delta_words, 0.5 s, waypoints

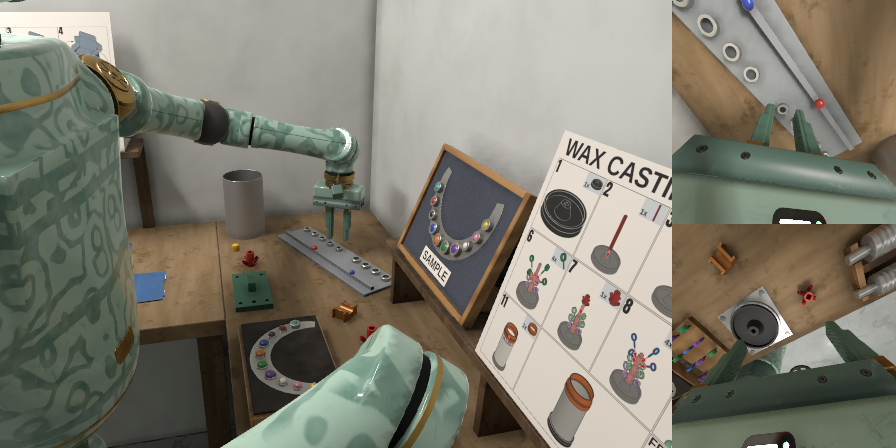R 35 432 253, 0 100 0, -6 0 -100, 110. L 9 519 1157, -1 100 -2, -96 -1 28, 27. Base. Camera 1394, 0 39 92, 100 -1 0

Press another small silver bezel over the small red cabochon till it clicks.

R right 0 L right 3 down 14 away 9 tipaway 1 ccw 1 B500500500
